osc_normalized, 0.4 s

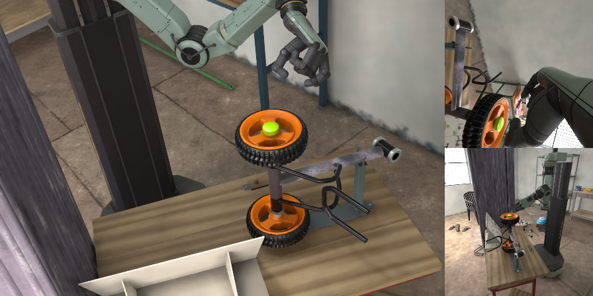R 636 266 1158, 27 -72 -65, 94 35 0, 30, tips 22 22 129, 22 90 130, 8 53 90, -13 48 79. Base. Camera 1581 -361 1959, -69 30 -66, 49 86 -12

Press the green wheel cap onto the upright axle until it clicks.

[-0.064, 0.178, 0.123, 0.000, 0.000, 0.000, 0.48, 0.000, 0.000, 0.000, 0.000, 0.000, 0.000, 0.000, 0.000, 0.000, 0.000, 0.000, 0.000, 0.000, 0.000, 0.000]
